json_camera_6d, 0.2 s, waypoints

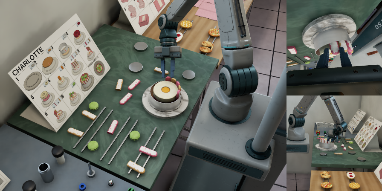R 105 -88 1397, 0 100 1, 95 1 -30, 26. Base. Camera 1065, -1 -67 -74
{"arm": {"position": [0.105, -0.088, 1.397], "rotation": [0.301, -0.009, 0.954, 0.954, 0.007, -0.301], "gripper": 0.026}, "base": [0.000, 0.000, 0.000]}

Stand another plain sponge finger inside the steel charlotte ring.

{"arm": {"position": [0.106, -0.099, 1.384], "rotation": [0.307, -0.011, 0.952, 0.952, 0.001, -0.307], "gripper": 0.026}, "base": [0.000, 0.000, 0.000]}
